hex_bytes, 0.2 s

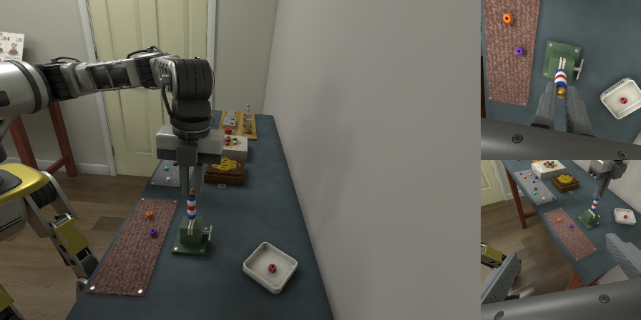R -357 169 214, 48 52 70, 87 -27 -41, 110. L -68 297 405, 0 100 0, 100 0 -4, 13. Camera 442, 4 48 87, 100 -9 0

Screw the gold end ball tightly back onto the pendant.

8008008008008008000008008008008017FCA86ED0
